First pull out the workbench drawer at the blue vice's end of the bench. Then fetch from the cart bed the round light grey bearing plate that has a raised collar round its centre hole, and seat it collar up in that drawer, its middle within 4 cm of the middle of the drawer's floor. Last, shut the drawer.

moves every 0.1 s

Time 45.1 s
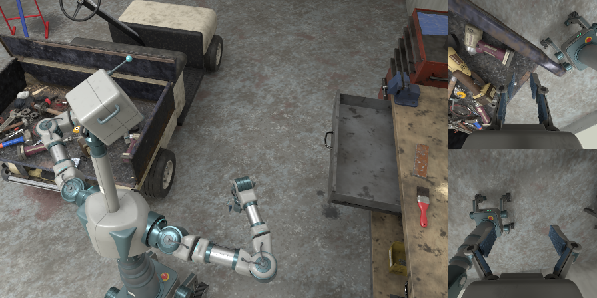C549 R513843456500600500589500454096e533801378 L372840566500600500528500404030e304791533

B457544529
B460541527
B465536525
B469532522
B474527518
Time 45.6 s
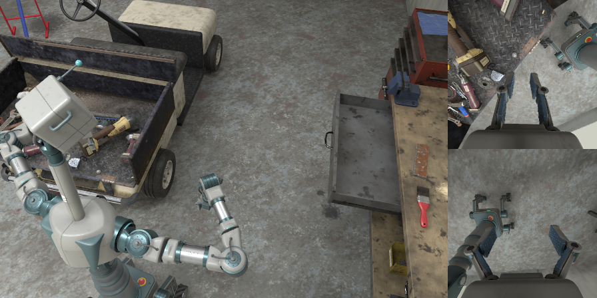C549 R482843458500600500593500462096e509802383 L331840555500600500537499407030e266791515

L503498499 B480522514
B485516510
B492509506
hold
hold
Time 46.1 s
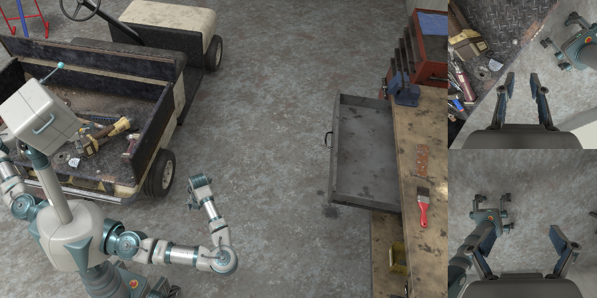C549 R474843458500600500594500465096e500802384 L320840551500600500539499408030e254791508

hold
hold
hold
hold
hold
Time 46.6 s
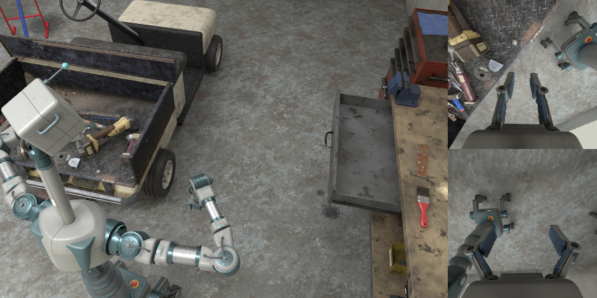C549 R475843458499600500593501465096e500801384 L321840551500600500539500408030e254791508

hold
hold
L489504506500496500540
L477511513500492500500
L467517520500488500500
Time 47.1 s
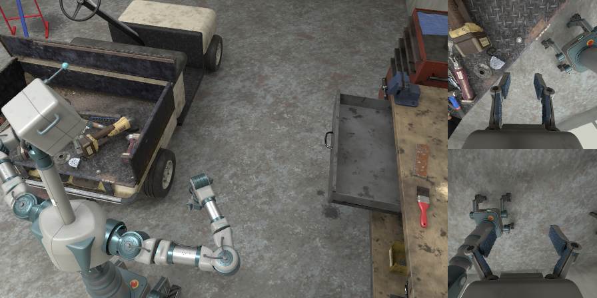C549 R475843458499600500593501465096e500801384 L315844556500600499546499411055e252793507

L461520524500485500500
L458521526501484500500
L458521526501485500500e495508496
L457522526501484501500e497506498
L458521526501484501500e501506501
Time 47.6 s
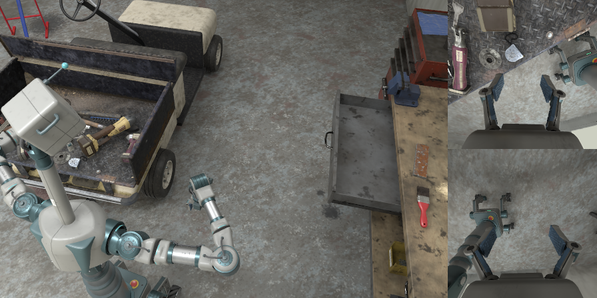C549 R474843458499600500593501464096e500802384 L295854569500600499568499427070e248798504

L458522526501484500500e503507504
L459523525501485500500
L461527524501485501500
L464530523501485501500
L467535521501485501500
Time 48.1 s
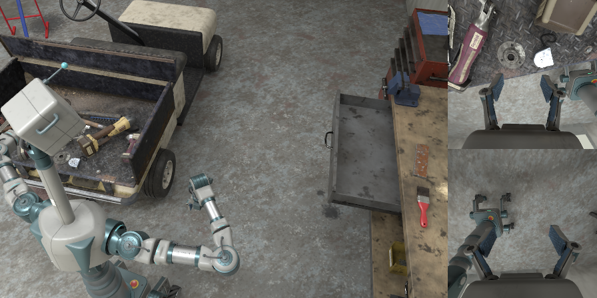C549 R474843458499600500593501465096e500801384 L272871584500600499588499452070e251803507

L471537518501486501500
L479532513502489501500
L486524509502493500500
L493512504501496500500
hold
